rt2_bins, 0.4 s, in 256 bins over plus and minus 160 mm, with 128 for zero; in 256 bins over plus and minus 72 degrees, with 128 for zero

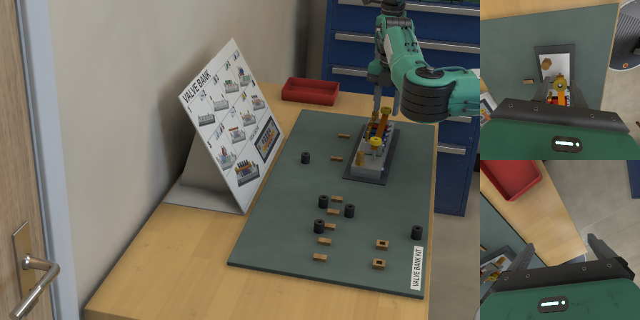R 704 -51 152, 0 0 -100, 0 -100 0, 110. L 580 213 97, 1 0 -100, -100 -7 -1, 40. Base. Camera -92 1880 837, 50 -74 -46, -82 -57 2

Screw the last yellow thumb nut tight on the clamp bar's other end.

0 128 128 128 128 128 128 0 128 128 128 128 128 142 161 128 128 128
